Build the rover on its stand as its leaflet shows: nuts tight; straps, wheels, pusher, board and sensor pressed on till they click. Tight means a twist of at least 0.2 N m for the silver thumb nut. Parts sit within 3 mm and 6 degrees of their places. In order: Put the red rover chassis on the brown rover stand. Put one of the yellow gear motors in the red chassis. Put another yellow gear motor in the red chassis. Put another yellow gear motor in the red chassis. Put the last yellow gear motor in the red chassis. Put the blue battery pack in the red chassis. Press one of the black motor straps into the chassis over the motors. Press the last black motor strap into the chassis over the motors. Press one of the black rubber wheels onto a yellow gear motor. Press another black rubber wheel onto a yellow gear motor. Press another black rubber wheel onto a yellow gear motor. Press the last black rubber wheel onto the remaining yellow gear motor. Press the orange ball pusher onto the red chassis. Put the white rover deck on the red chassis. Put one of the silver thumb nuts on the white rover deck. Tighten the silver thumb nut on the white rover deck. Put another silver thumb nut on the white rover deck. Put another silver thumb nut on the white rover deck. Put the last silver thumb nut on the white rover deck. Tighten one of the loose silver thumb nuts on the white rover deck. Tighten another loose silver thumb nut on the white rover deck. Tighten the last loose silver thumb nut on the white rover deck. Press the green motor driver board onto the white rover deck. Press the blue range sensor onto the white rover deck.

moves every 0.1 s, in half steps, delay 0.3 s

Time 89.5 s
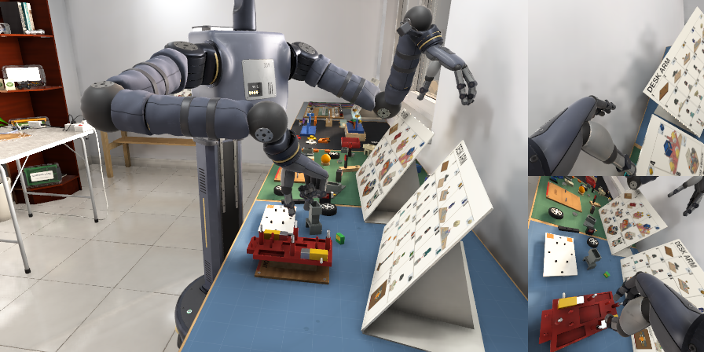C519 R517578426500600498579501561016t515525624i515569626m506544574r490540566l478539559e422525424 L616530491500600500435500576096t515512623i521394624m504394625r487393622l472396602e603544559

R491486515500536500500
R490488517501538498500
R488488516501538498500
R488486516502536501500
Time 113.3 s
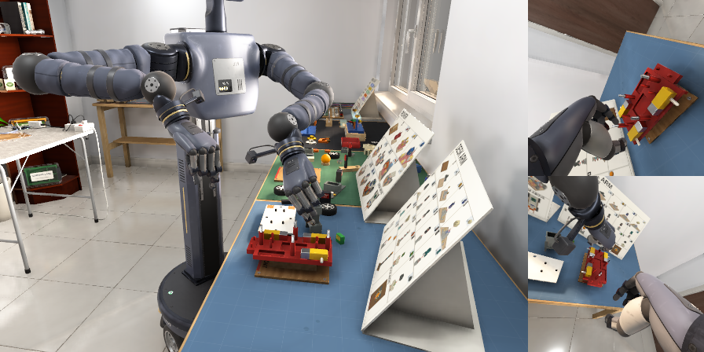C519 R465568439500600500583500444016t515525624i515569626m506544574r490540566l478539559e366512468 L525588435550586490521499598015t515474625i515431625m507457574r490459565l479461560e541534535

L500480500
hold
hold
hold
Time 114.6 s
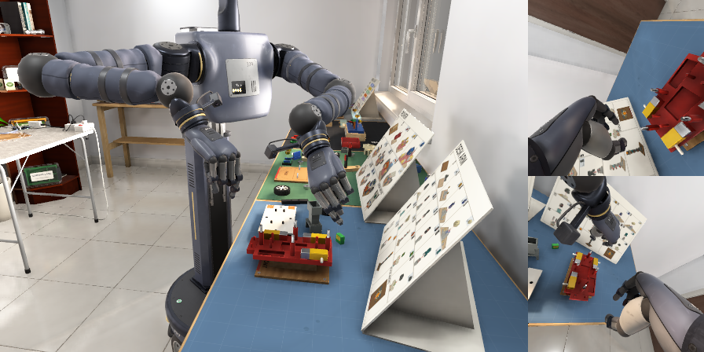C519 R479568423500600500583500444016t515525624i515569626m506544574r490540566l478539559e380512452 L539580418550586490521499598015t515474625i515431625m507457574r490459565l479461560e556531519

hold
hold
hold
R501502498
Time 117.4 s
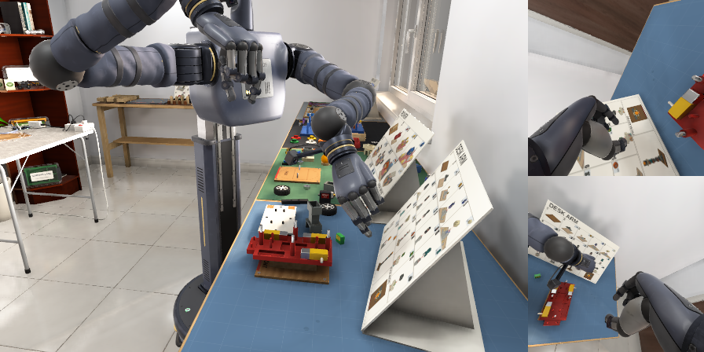C519 R488518412500600500583500444016t515525624i515569626m506544574r490540566l478539559e397507436 L547580408550586490522499598015t515474625i515431625m507457574r490459565l479461560e565531508

L528442569e576466544
L538460587501502506500e583484563
L542480596500502507500e582500576
L544494600500502507500e577506585
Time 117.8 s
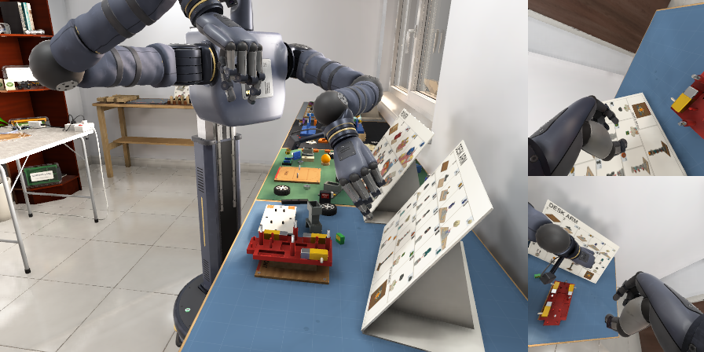C519 R488518412500600500583500444016t515525624i515569626m506544574r490540566l478539559e397507436 L549571413549587489522500598018t515476625i515430625m507457574r490459565l479461560e573527511

L544498600500502507500e569506590
L545500598502502508500e564504595
L547502599e555502597
L546502601501500506500e548500602
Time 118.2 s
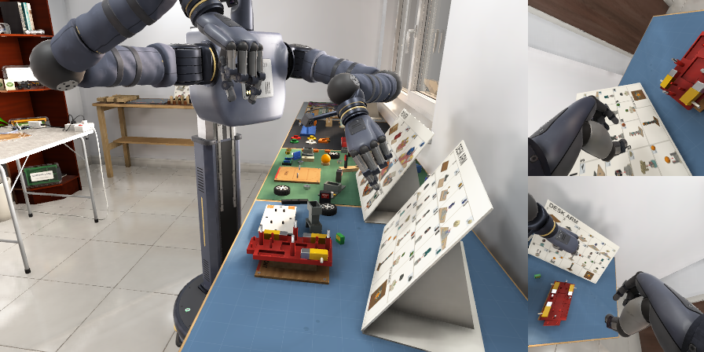C519 R488518412500600500583500444016t515525624i515569626m506544574r490540566l478539559e397507436 L558565433545588487523502597018t515476625i515430625m507457574r490459565l479461560e590525527

L544502600500500507500
L543500602502502508500
L542500601502502508500
L540502602500502507500
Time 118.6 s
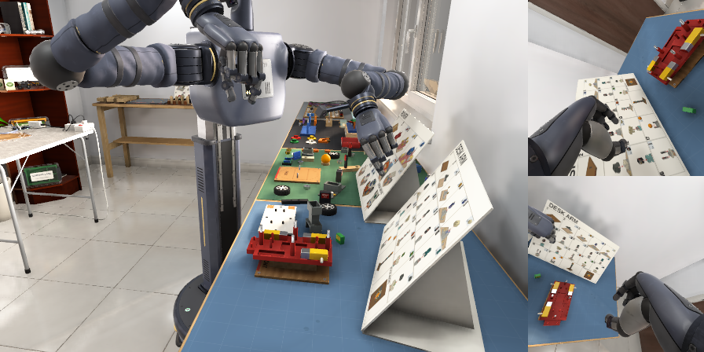C519 R488518412500600500583500444016t515525624i515569626m506544574r490540566l478539559e397507436 L568565455541590487524503597018t515476625i515430625m507457574r490459565l479461560e603526549

L538502603501502506500
L535500604501500506500
L533500603500500507500
L533500603500502507500
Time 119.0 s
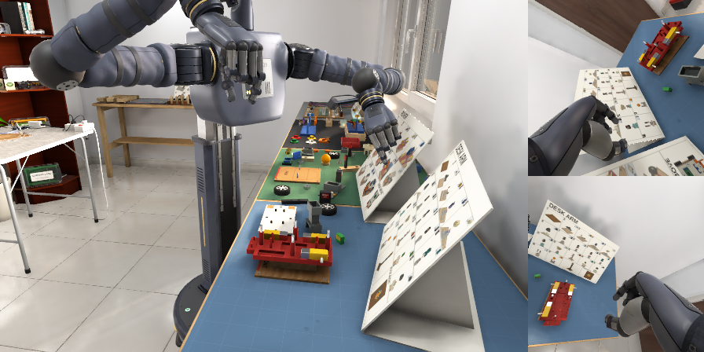C519 R488518412500600500583500444016t515525624i515569626m506544574r490540566l478539559e397507436 L577565477536592486525505597018t515476625i515430625m507457574r490459565l479461560e609525575

L531500603501502506500
L528500604501502506500
L525500605500502507500
L525500605500502507500
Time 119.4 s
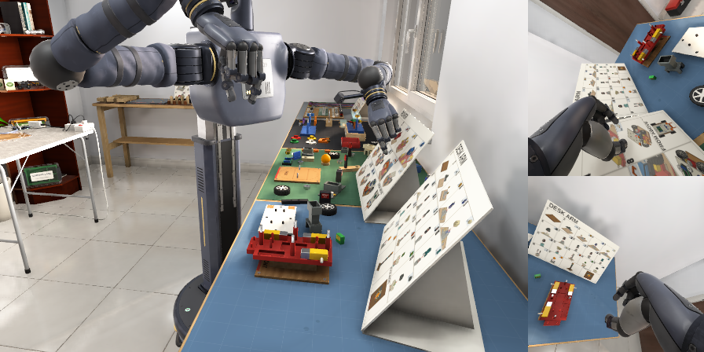C519 R488518412500600500583500444016t515525624i515569626m506544574r490540566l478539559e397507436 L584565500531594486526506596018t515476625i515430625m507457574r490459565l479461560e606519604

L525500605500500507500
L522502605501500506500e408454589
L520502606501502506500e404460577
L520500606500502507500e403466563
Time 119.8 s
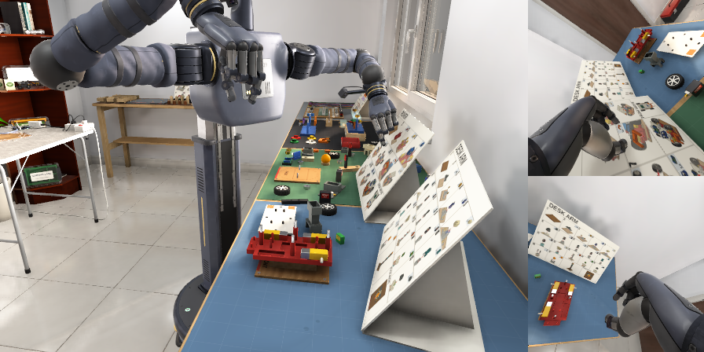C519 R488518412500600500583500444016t515525624i515569626m506544574r490540566l478539559e397507436 L590565525526595485527508596018t515476625i515430625m507457574r490459565l479461560e587505636

L520500606501502506500e404476554
L517500606501502506500e407496544
L515500605500502507500e410508539
L515500605500504507500
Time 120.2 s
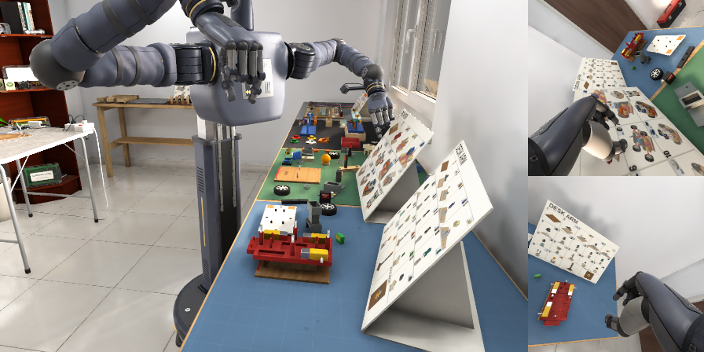C519 R488518412500600500583500444016t515525624i515569626m506544574r490540566l478539559e397507436 L594565546523596485527509596018t515476625i515430625m507457574r490459565l479461560e570499648

L515502605501504506500
L517502606501502506500
L517504606501502506500
L515518601503502507500
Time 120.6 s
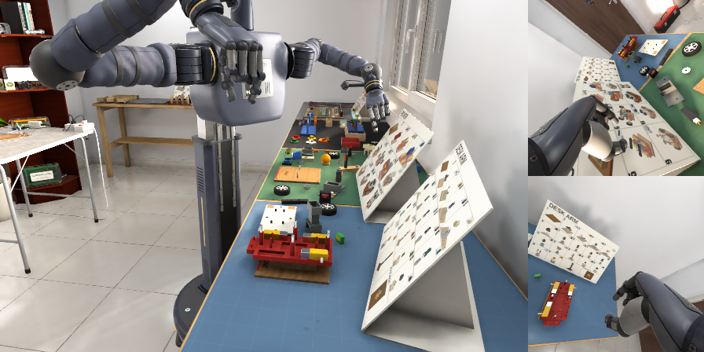C519 R488518412500600500583500444016t515525624i515569626m506544574r490540566l478539559e397507436 L598565572518597484528511595018t515476625i515430625m507457574r490459565l479461560e546501658

L516538592503502507500
L516562573501502506500
L513580555502502504500
L510588537
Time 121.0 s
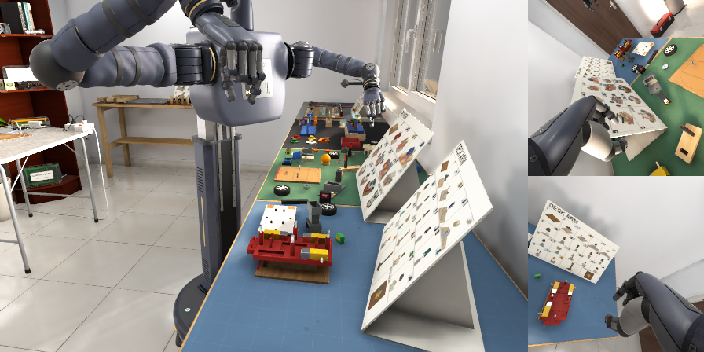C519 R488518412500600500583500444016t515525624i515569626m506544574r490540566l478539559e397507436 L601568594514598484528512595018t515476625i515430625m507457574r490459565l479461560e538504660

L512588522503500502500
L528574503507496500500
L545558488510492499500
L556542473513490498500
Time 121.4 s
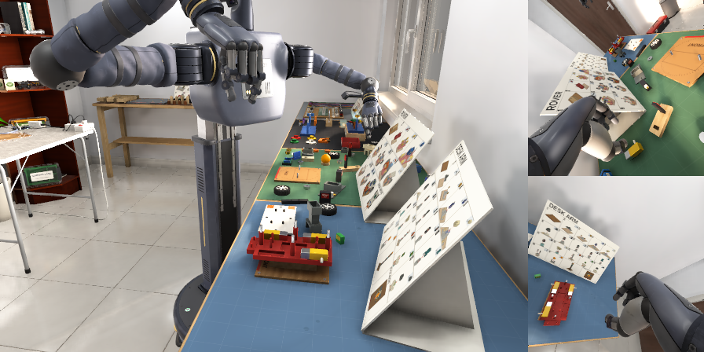C519 R488518412500600500583500444016t515525624i515569626m506544574r490540566l478539559e397507436 L604585605511598484529512595018t515476625i515430625m507457574r490459565l479461560e543510659

L558530467514490497500
L547528470511492497500
L531530479508494498500
L518520490504496498500
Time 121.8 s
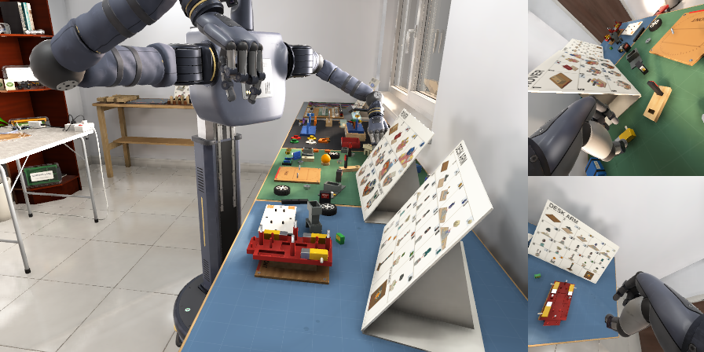C519 R488518412500600500583500444016t515525624i515569626m506544574r490540566l478539559e397507436 L612597603512599490524506597018t515476625i515430625m507457574r490459565l479461560e553513657

hold
hold
hold
hold
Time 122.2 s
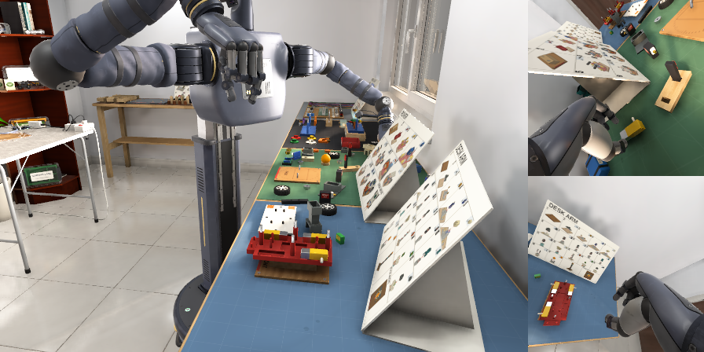C519 R488518412500600500583500444016t515525624i515569626m506544574r490540566l478539559e397507436 L620603599513599497520500598018t515476625i515430625m507457574r490459565l479461560e563513653

hold
hold
hold
L498516499
L499532497
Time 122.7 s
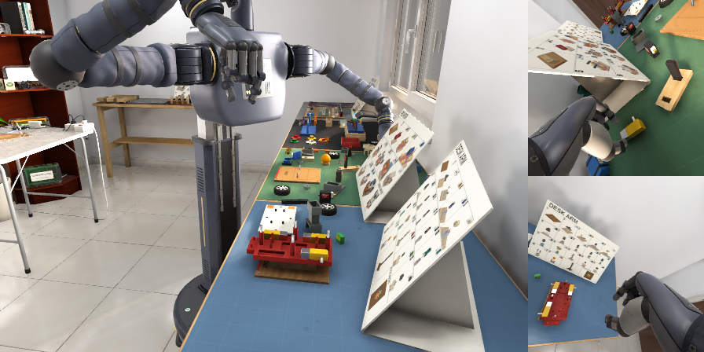C519 R488518412500600500583500444016t515525624i515569626m506544574r490540566l478539559e397507436 L620603599514599497519500598018t515476625i515430625m507457574r490459565l479461560e562513653

L499538497
L501534498
L500520500
L500506500
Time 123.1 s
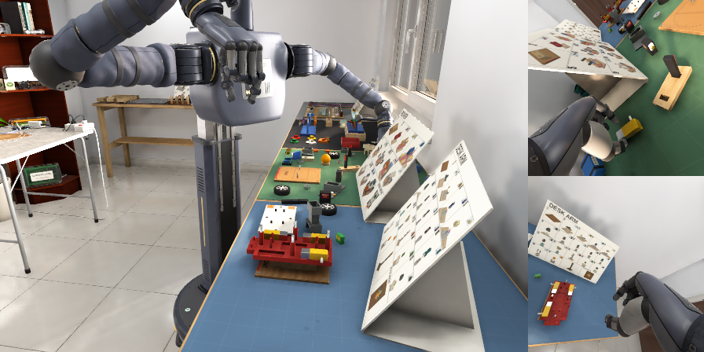C519 R488518412500600500583500444016t515525624i515569626m506544574r490540566l478539559e397507436 L620608598514599497519500598018t515476625i515430625m507457574r490459565l479461560e565515652

hold
hold
L500500500t500495500i500504500
Lt500494500i500505500
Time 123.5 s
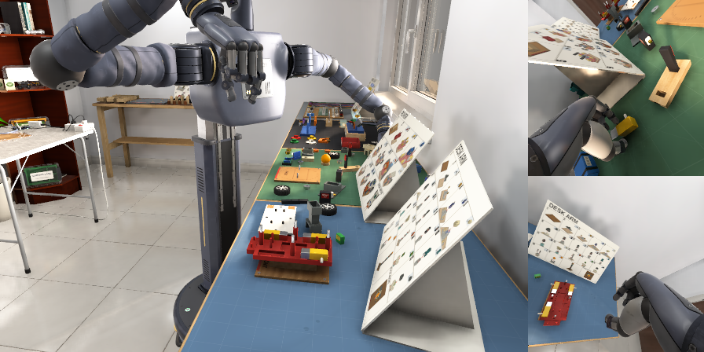C519 R488518412500600500583500444016t515525624i515569626m506544574r490540566l478539559e397507436 L620611598514599497519500598018t515476625i515430625m507457574r490459565l479461560e566516651

Lt500494500i500505500
Lt500495500i500505500
Lt500495500i500505500
Lt500495500i500505500
Lt501494498i501506498
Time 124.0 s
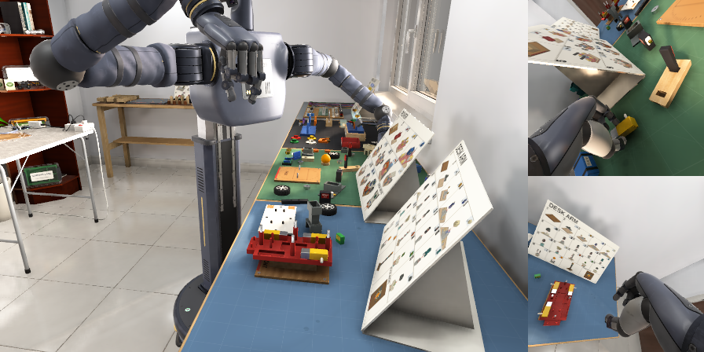C519 R488518412500600500583500444016t515525624i515569626m506544574r490540566l478539559e397507436 L620611598514599497520500598010t515470625i515435625m507457574r490459565l479461560e566516651

Lt502482493i503518493m500500498r500500498l500499498
Lt503470487i505529487m500500497r500500497l500500497
Lt504468485i506531485m500500497l501500497
Lt503471488i505528487m500500497r500500497l501500497
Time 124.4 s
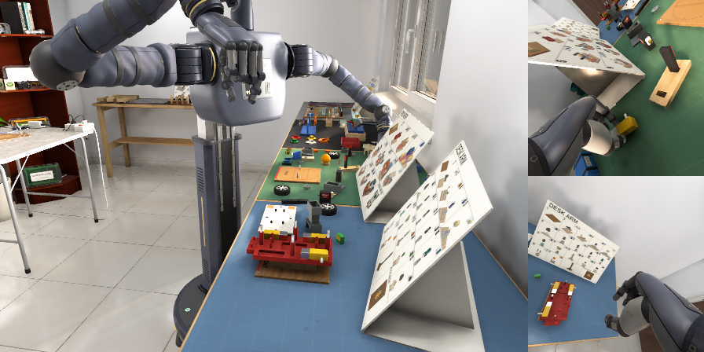C519 R488518412500600500583500444016t515525624i515569626m506544574r490540566l478539559e397507436 L620611598514599497520500598006t515468625i515437626m507457574r490459565l479461560e566516651

Lt503480493i502521492m500500497r500500497
Lt503486496i502515495m500500497l500500498
L500498500i502514495m500500497r499500497l500500498
L500496500m500500497l500500498
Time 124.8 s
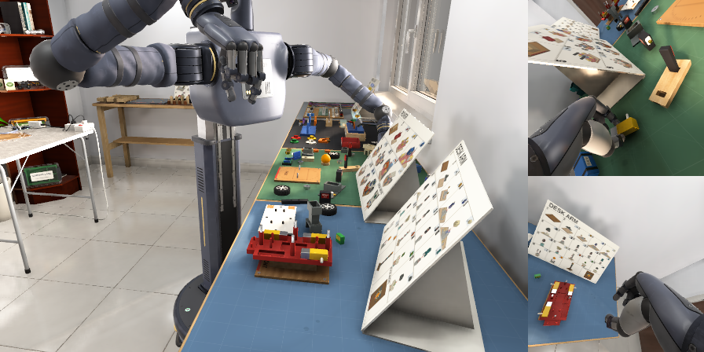C519 R488518412500600500583500444016t515525624i515569626m506544574r490540566l478539559e397507436 L620611598514599497519500598004t514466624i516438625m507457570r491459562l479461556e566516651

L500494500t502485495m500500497r500499497l500499498
L500488500
L500474500m500499498l500499499
L499462502
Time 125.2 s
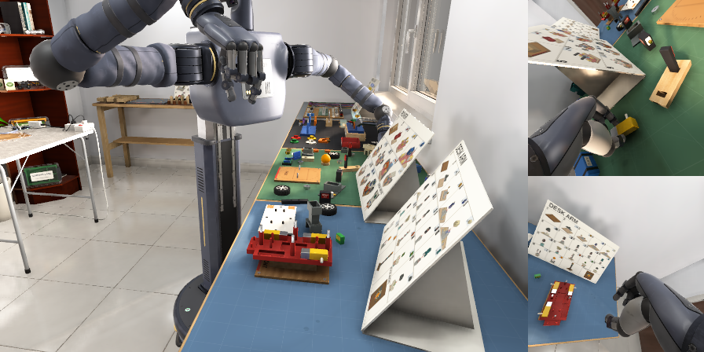C519 R488518412500600500583500444016t515525624i515569626m506544574r490540566l478539559e397507436 L620611598514599497520500598005t515468624i515438625m507456567r490460559l479461554e566516651

L497456501m500499498r499499499l500499499
L500458500
L500476500
L500492500
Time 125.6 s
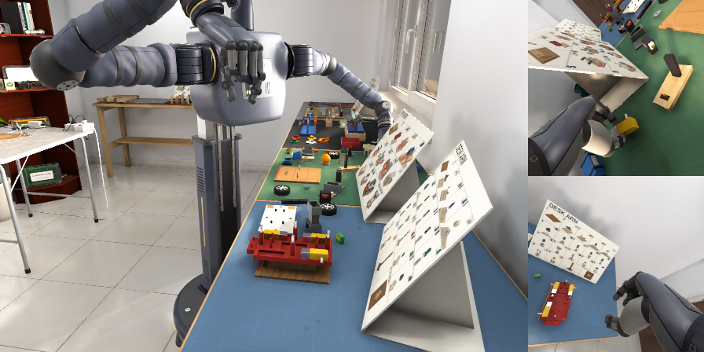C519 R488518412500600500583500444016t515525624i515569626m506544574r490540566l478539559e397507436 L620605598514599497520500598006t515468624i515438625m507456564r490459557l478460552e564514653

hold
hold
hold
hold
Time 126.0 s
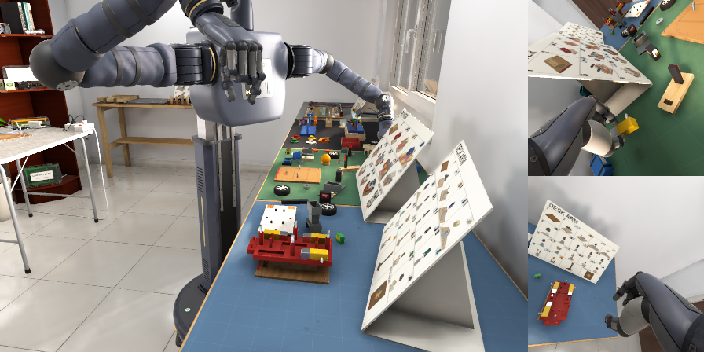C519 R488518412500600500583500444016t515525624i515569626m506544574r490540566l478539559e397507436 L620599598514599497520500598006t515468624i515438625m507455563r490458556l478459551e561512654

hold
L499472497
L498440496
L494414494
L492400490
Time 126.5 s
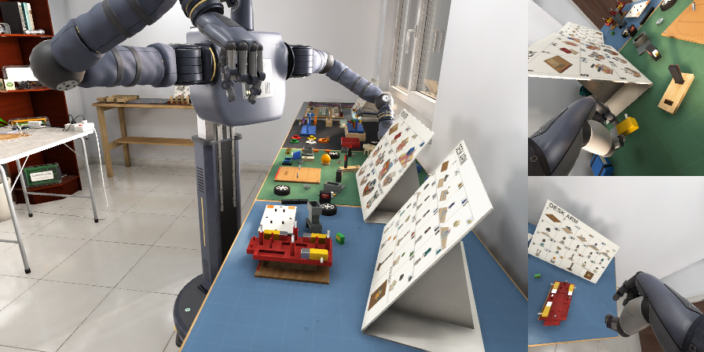C519 R488518412500600500583500444016t515525624i515569626m506544574r490540566l478539559e397507436 L620599598514599497519500598006t515468624i515438625m507455562r490458556l478459551e561512654

L491394488t503483495i503516495r500499499l500499499
L493394489t503480493i503519493
L495394490t503476491i504522491
L493394489t503474489i504525489
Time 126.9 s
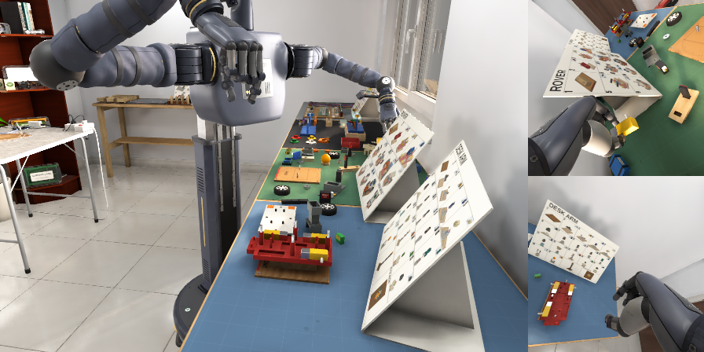C519 R488518412500600500583500444016t515525624i515569626m506544574r490540566l478539559e397507436 L619579596514599497519500598006t515468624i515438625m507455562r490458556l478459551e556507656

L491394488t504471487i506528487
L488396481t504468485i503531484
L481408462t507470486i500532484
L473424441t509469486i505531485
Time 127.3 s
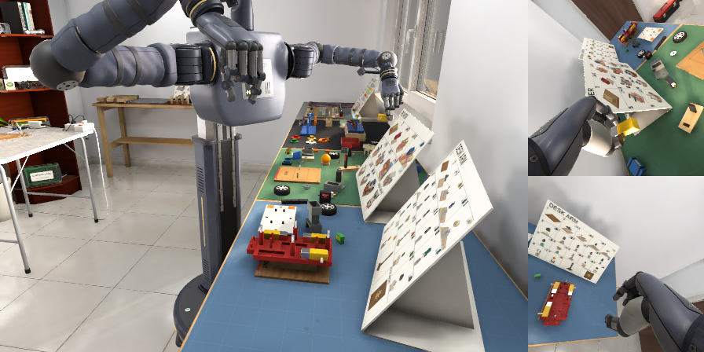C519 R488518412500600500583500444016t515525624i515569626m506544574r490540566l478539559e397507436 L617556594514599497519500598004t514466624i522438625m507455562r490457555l478458550e551503657

L464452421
L458478408499498502500t508472487i505528487
L456494403t506470486i505529486
L455498402499498502500t505469485i506530485
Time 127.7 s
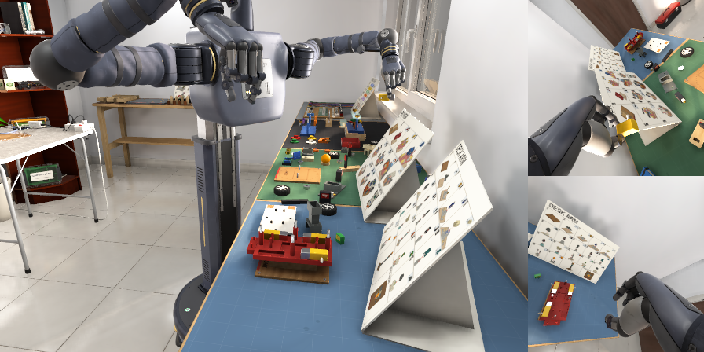C519 R488518412500600500583500444016t515525624i515569626m506544574r490540566l478539559e397507436 L611536582514599498519500598004t514466624i516438625m507455562r490457555l478458550e553499656

L455500402
L455500402i506531485
L454500404
L454500404499498502500
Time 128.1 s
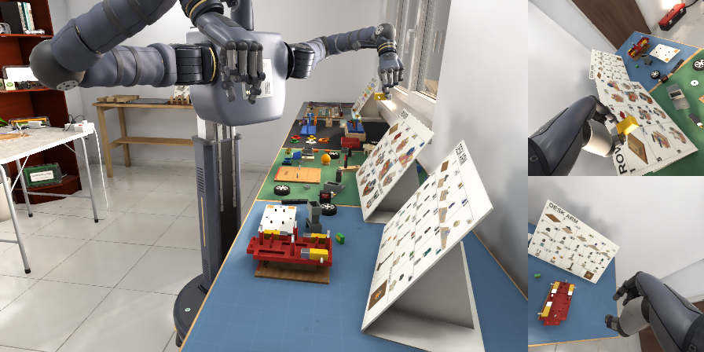C519 R488518412500600500583500444016t515525624i515569626m506544574r490540566l478539559e397507436 L602535563513599498518500598004t517466624i516438625m507455562r490457555l478458550e560497654

L454500404t503472488i505528488
L452500402t502480492i504521492
L451500404t501487496i502514496
L451500404i501515495
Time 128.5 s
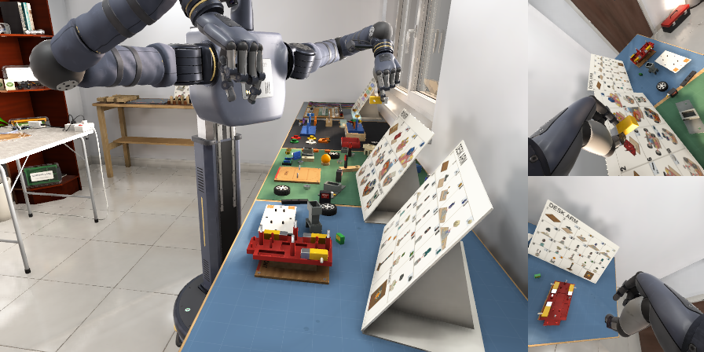C519 R488518412500600500583500444016t515525624i515569626m506544574r490540566l478539559e397507436 L592536542513599498517499598004t517466624i515438625m507455562r490457555l478458550e576499644

L448498405500498500500e584552364
L445498405
L444498407498498499500
L442500408
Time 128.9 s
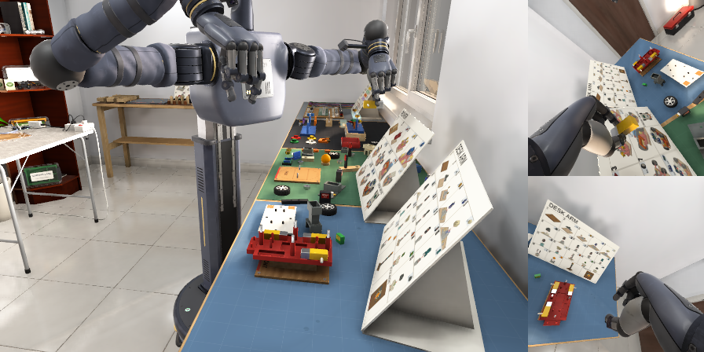C519 R488518412500600500583500444016t515525624i515569626m506544574r490540566l478539559e397507436 L581536521512599498517500599006t517467624i515438625m507455562r490457555l478458550e598511622

L439500411499498502500
L438500413t501483494i503516494
L437498412t501480493i504520493
L436500414500498500500t501477491i504523491
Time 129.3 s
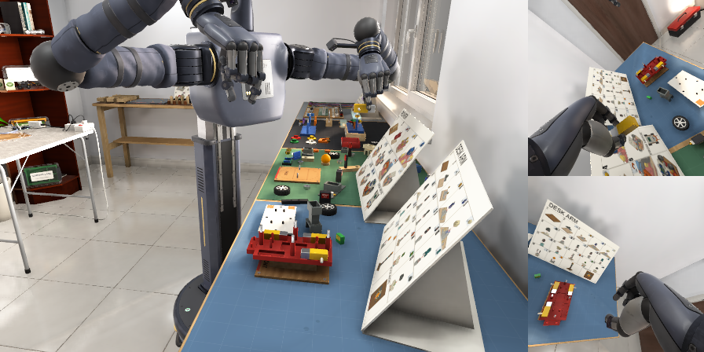C519 R488518412500600500583500444016t515525624i515569626m506544574r490540566l478539559e397507436 L567536498512599498515500599006t517467624i515438625m507455562r490457555l478458550e610518582

L435500415t502474490i504525489
L434500417t503471488i505528487
L431500418t503468486i506531485
L431498418497498501500
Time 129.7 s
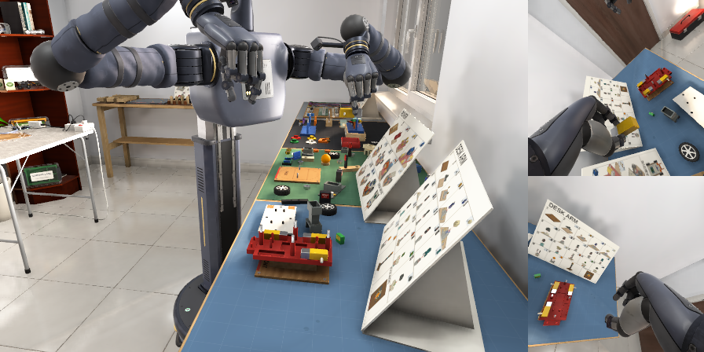C519 R488518412500600500583500444016t515525624i515569626m506544574r490540566l478539559e397507435 L555536481512599499514499599005t516467624i515439625m507455562r490457555l478458550e608518560

L430498419
L429500421
L429500421e439484423
L430500419499498502500e433478426
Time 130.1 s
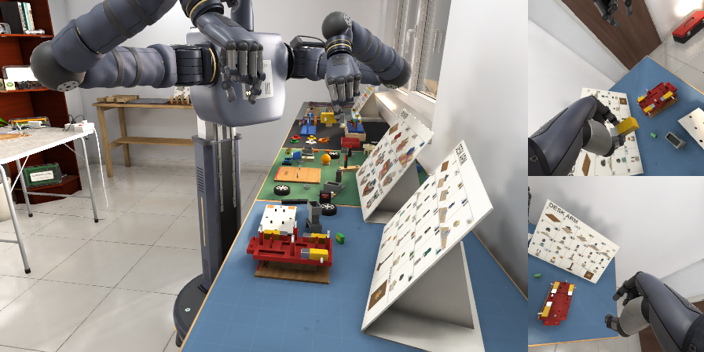C519 R488518412500600500583500444016t515525624i515569626m506544574r490540566l478539559e397507435 L540535462512599499513500599005t516467624i516439625m507455562r490457555l478458550e599516536

L429500421
L429502421e429474440
Re496492502 L434514424e435454453
L441532431497498501500e444446465
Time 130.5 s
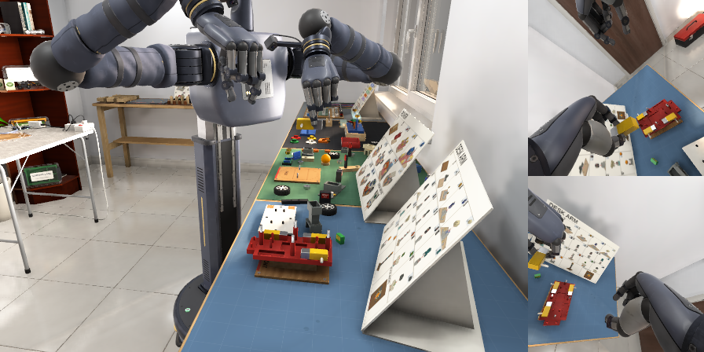C519 R488518412500600500583500444016t515525624i515569626m506544574r490540566l478539559e397507436 L524536445511599499512499599005t515467624i516439625m507455562r490457555l478458550e585512518

L457554448e455466475
L474570463e470496484
L487580476
L493582484
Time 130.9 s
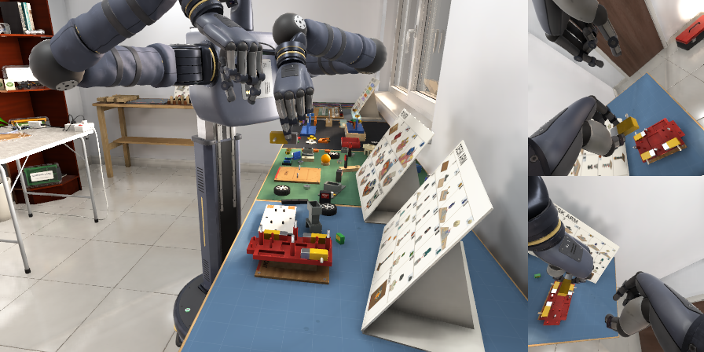C519 R488518412500600500583500444016t515525624i515569626m506544574r490540566l478539559e397506436 L509541429512599499511500599005t515467624i516439625m507455562r490457555l478458550e569504507

L495582490t503472488i505528487
L494582491t503475490i504525489
L492582490t502483494i503518494m500499499e487562499
L493582489t501486495i501515495e483572501
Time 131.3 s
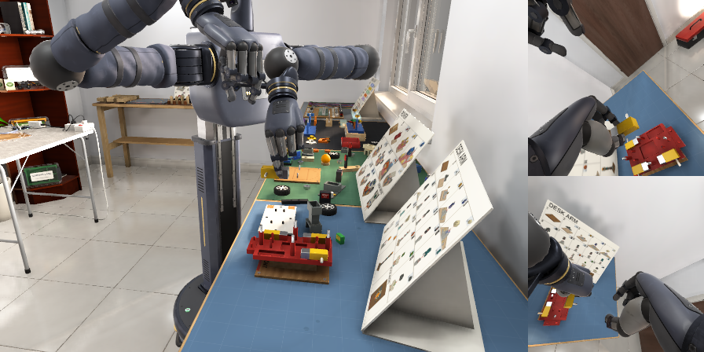C519 R488518412500600500583500444016t515525624i515569626m506544574r490540566l478539559e397507436 L506561424511599499511500599005t515467624i516439625m507455562r490457555l478458550e563510504

L496580491t502484495i500516494e481578505
L497576493m500500501e483568508
L497568498t502486496i502515495e484552507
L498562499e484556511
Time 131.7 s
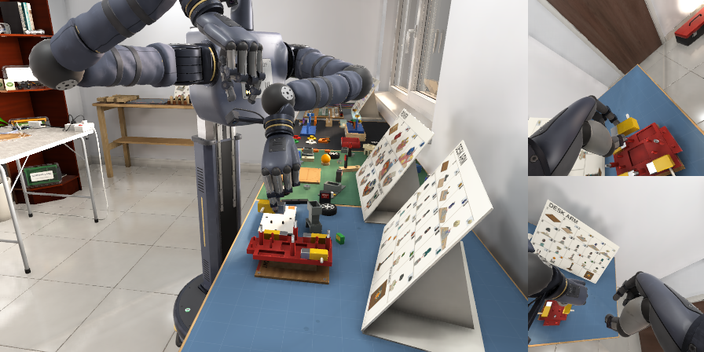C519 R488518412500600500583500444016t515525624i515569626m506544574r490540566l478539559e397506436 L504576422511599499511500599006t515467624i516438625m507454562r490457555l478458550e560521503

L500556500t502485495
L502548501
L502528501
hold
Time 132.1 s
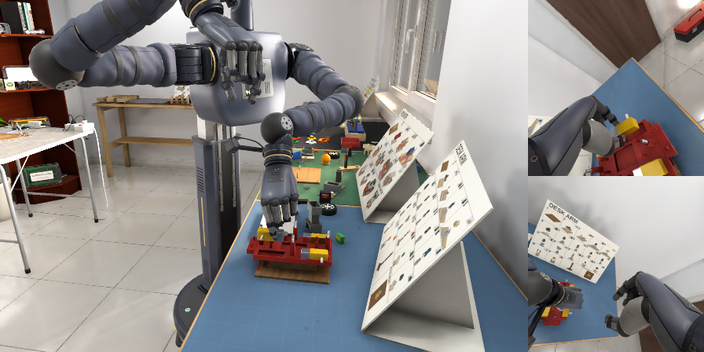C519 R488518412500600500583500444016t515525624i515569626m506544574r490540566l478539559e397506436 L504591421511599499511500599006t515468624i515438625m507455562r490457555l478458550e556535505

hold
hold
hold
hold
hold
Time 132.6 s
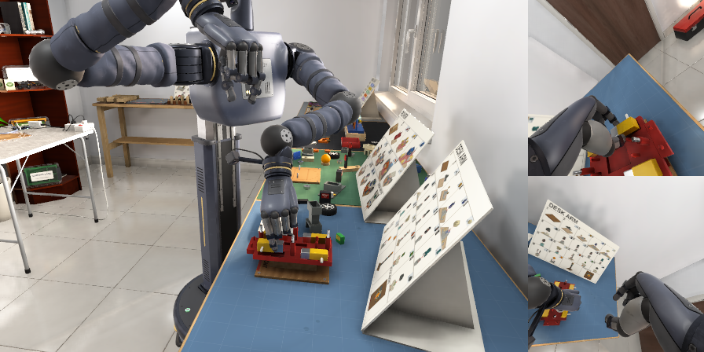C519 R488518412500600500583500444016t515525624i515569626m506544574r490540566l478539559e397506436 L504596421511599498511501599006t515468624i515438625m507455562r490457555l478458550e555539506

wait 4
L502504501501498503500
L502508501500496504500
L502510501
L500510500
L500512500
L499510502
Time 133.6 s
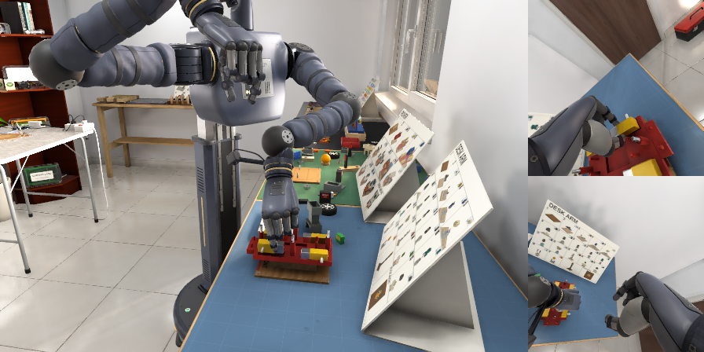C519 R488518412500600500583500444016t515525624i515569626m506544574r490540566l478539559e397506436 L504598421509600498509501600006t515468624i515438625m507455562r490457555l478458550e555540507

hold
hold
hold
L500500500
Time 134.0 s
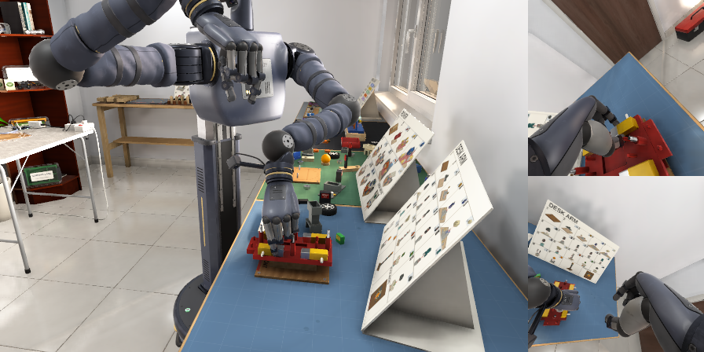C519 R488518412500600500583500444016t515525624i515569626m506544574r490540566l478539559e397506436 L504600421509600498509501600006t515467624i515438625m507455562r490457555l478458550e555541507

hold
hold
hold
hold
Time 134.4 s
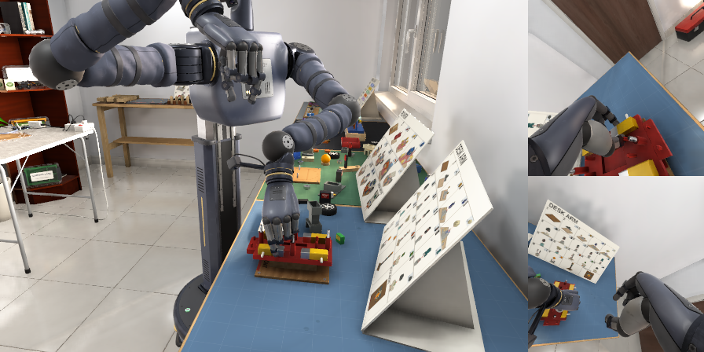C519 R488518412500600500583500444016t515525624i515569626m506544574r490540566l478539559e397506436 L504600421509600498509501600006t515467624i515438625m507455562r490457555l478458550e555541507

Lt501492498i501508498
Lt501500500i500501500
Lt500502500i500499500
Lt500503500i500498500
Lt500504500i500497500
Lt500505500i500495500m500500502r500501502l500501501
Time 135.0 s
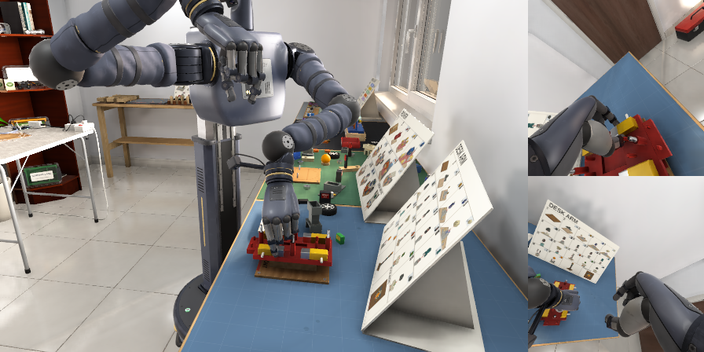C519 R488518412500600500583500444016t515525624i515569626m506544574r490540566l478539559e397506436 L504600421509600498509501600008t515468624i515437626m507454562r490457555l478458550e555541507

Lt500506500i500497500m500502506r500502506l501503503
Lm499501506r500501504l500502504
Lt500502500m499500506r500503504l501501506
Lt500499500r500501505l501501505
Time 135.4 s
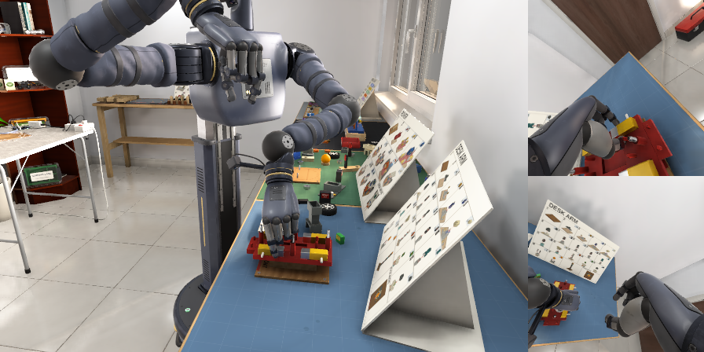C519 R488518412500600500583500444016t515525624i515569626m506544574r490540566l478539559e397506436 L504600421509600498509501600014t515473624i515433626m507455564r490458556l478458551e555541507

Lt500499500m500500502
Lm500500502r500499503l500500502
L500486500m500500502r500500502
L500462500m500500502l500500501
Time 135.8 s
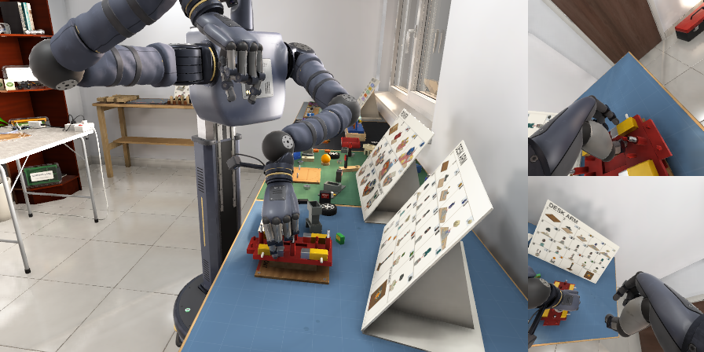C519 R488518412500600500583500444016t515525624i515569626m506544574r490540566l478539559e397506436 L504600421509600498509501600017t515475624i515432626m506455570r490461563l479461558e555541507

L500446500m500500502r500500501
L501446503
L499458502m500501501
L500480500
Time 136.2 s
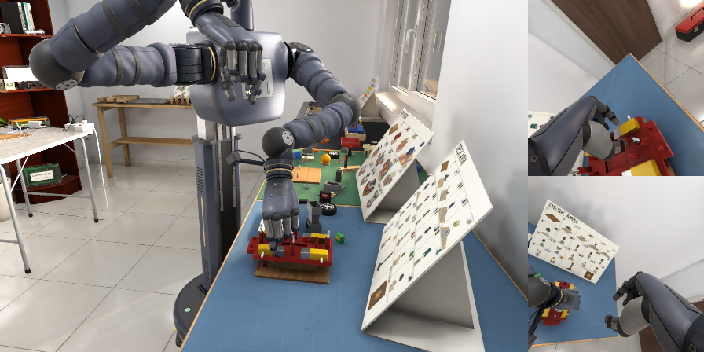C519 R488518412500600500583500444016t515525624i515569626m506544574r490540566l478539559e397506436 L504596421509600498509501600016t515475624i515432626m506456572r490460566l478461559e556539507

hold
hold
hold
hold
